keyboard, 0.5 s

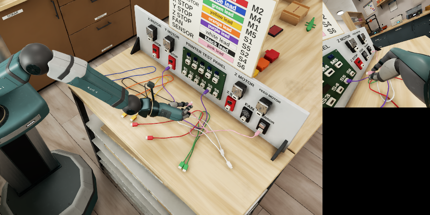R 103 906 718, 70 39 60, 65 0 -76, 3, tips 14 30 126, 17 52 126, 7 45 66. Base. Camera 1009, -1 78 62, 100 1 0

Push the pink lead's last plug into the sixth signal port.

> x3 B -22 0 -0.1
